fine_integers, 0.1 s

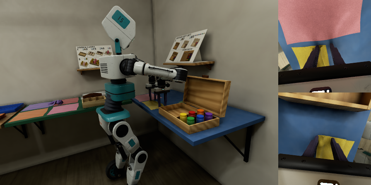R 360 -157 815, 0 0 -100, -98 21 0, 46. L 421 65 814, 0 0 -100, 98 -21 0, 39. Base. Camera -401 -1083 1234, 49 84 -23, 85 -51 -8
35987,-15687,81462,19791,-24384,45,4589,42077,6509,81405,-24368,-19760,-28,3939,0,0,0

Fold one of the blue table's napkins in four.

35988,-15688,81962,19787,-24386,19,4591,42075,6509,81905,-24372,-19763,-41,3944,-4,-3,0
